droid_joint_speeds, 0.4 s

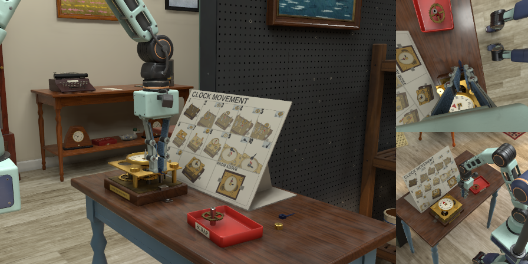R joints -13 25 -6 118 4 37 89, 452 52 117, 1 0 -100, -100 -9 -1, 13. Torso joints 330. Base. Camera -32 -847 395, 55 81 -19, 83 -56 1

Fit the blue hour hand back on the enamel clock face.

[-0.41, -0.02, 0.01, -0.41, -0.05, 0.43, 0.49, 0.94, 0.000, 0.000, 0.000, 0.000]
